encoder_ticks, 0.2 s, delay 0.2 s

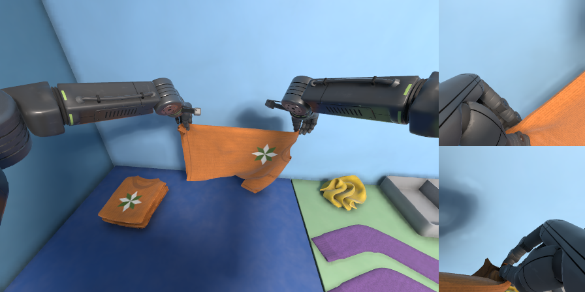R joints 121 22 -129 73 77 -67 87, 690 -210 1107, 14 -10 -98, 82 -55 17, 0, tips 16 41 102, 16 53 106, 2 39 104, -11 41 102, -23 42 92. L joints 117 31 -119 80 72 -46 61, 699 161 1108, 24 0 -97, -97 2 -24, 1, tips 14 -25 104, 18 -39 104, 3 -37 105, -10 -38 102, -23 -39 92. Torso joints 719. Base. Head 5 34. Camera 144 7 1408, 82 7 -57, 8 -100 0
3429,2298,581,2882,2927,1287,3036,0,16,41,102,16,53,106,2,39,104,-11,41,102,-23,42,92,3380,2401,693,2960,2865,1521,2739,1,14,-25,104,18,-39,104,3,-37,105,-10,-38,102,-23,-39,92,719,0,0,2048,2100,2439

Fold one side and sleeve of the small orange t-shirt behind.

3429,2341,570,3000,2897,1279,3121,0,18,71,82,17,29,95,4,33,100,-11,41,102,-23,42,92,3369,2458,672,3100,2720,1511,2885,0,18,-61,85,15,-18,93,5,-27,99,-10,-38,102,-23,-39,92,720,0,0,2048,2100,2439
